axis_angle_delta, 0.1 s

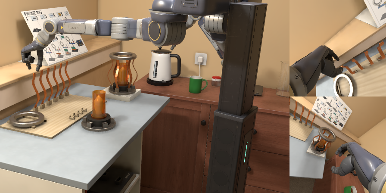R 404 -338 302, 20 1 -98, 98 0 20, 46, tips 15 16 124, 23 77 125, 6 77 125, -10 41 66, -21 39 59. L 762 226 224, 6 1 -100, -97 -24 -6, 14, tips 15 -26 124, 15 -67 125, 7 -43 74, -10 -40 66, -21 -39 60. Base. Camera -532 1236 637, 53 -79 -32, -82 -57 4

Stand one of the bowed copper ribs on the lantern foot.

right position: 0.0 0.0 0.0; rotation: -0.26 0.56 -0.79 0.1; gripper: 4.6; thumb: 0.0 0.0 0.0; index: 0.0 0.1 0.0; middle: 0.0 -0.1 0.0; ring: 0.0 0.0 0.0; little: 0.0 0.0 0.0
left position: -0.1 0.2 -1.8; rotation: -0.16 -0.89 -0.42 0.5; gripper: 0.7; thumb: 0.0 -0.5 0.0; index: 0.0 0.4 0.0; middle: 0.0 0.0 -0.1; little: 0.0 0.0 0.0
base: 0.0 0.0 0.0
